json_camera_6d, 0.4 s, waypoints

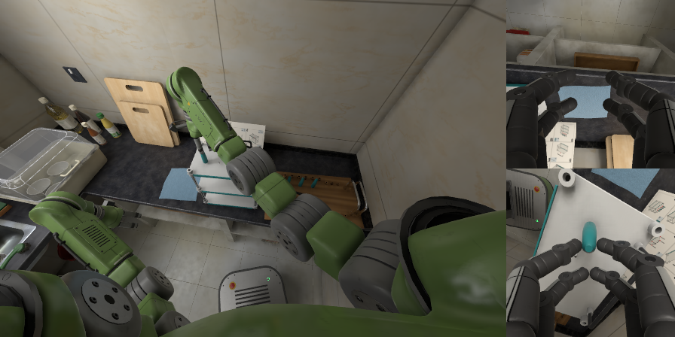R -192 -86 677, 0 59 81, -38 -75 54, 15, tips 18 -17 147, 18 15 148, -18 6 144, -18 -10 145. L -485 201 660, 2 38 92, -99 -9 6, 32, tips 18 24 146, 18 -24 147, -18 -24 146, -18 24 146. Base. Camera 903, 0 -58 -81
{"right": {"position": [-0.192, -0.086, 0.677], "rotation": [-0.926, 0.304, -0.223, -0.378, -0.751, 0.541], "gripper": 0.015, "thumb": [0.018, -0.017, 0.147], "index": [0.018, 0.015, 0.148], "middle": [-0.018, 0.006, 0.144], "ring": [-0.018, -0.010, 0.145]}, "left": {"position": [-0.485, 0.201, 0.660], "rotation": [-0.106, 0.920, -0.377, -0.994, -0.091, 0.056], "gripper": 0.032, "thumb": [0.018, 0.024, 0.146], "index": [0.018, -0.024, 0.147], "middle": [-0.018, -0.024, 0.146], "ring": [-0.018, 0.024, 0.146]}, "base": [0.000, 0.000, 0.000]}

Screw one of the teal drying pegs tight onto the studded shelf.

{"right": {"position": [-0.204, -0.097, 0.678], "rotation": [-0.249, 0.787, -0.564, -0.969, -0.203, 0.143], "gripper": 0.022, "thumb": [0.018, -0.019, 0.147], "index": [0.018, 0.019, 0.147], "middle": [-0.018, 0.016, 0.146], "ring": [-0.018, -0.016, 0.147]}, "left": {"position": [-0.485, 0.202, 0.660], "rotation": [-0.105, 0.920, -0.378, -0.994, -0.091, 0.057], "gripper": 0.032, "thumb": [0.018, 0.024, 0.146], "index": [0.018, -0.024, 0.147], "middle": [-0.018, -0.024, 0.146], "ring": [-0.018, 0.023, 0.146]}, "base": [0.000, 0.000, 0.001]}
